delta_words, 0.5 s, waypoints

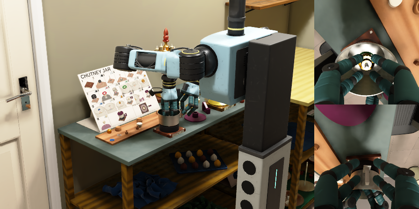R 115 808 1993, -34 90 -29, 65 0 -76, 24, tips 18 -20 131, 19 20 131, -19 20 131, -19 -20 131. L 47 806 1942, 0 100 1, -20 -1 98, 13, tips 18 15 131, 19 -14 130, -19 -14 130, -19 14 131. Base. Camera 887, 0 36 93, 100 1 0

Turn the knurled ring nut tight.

R right 0 open 1t500500500i500500500m500500500r500500500 L near 1 open 35t500518500i500481500m500481500r500518500
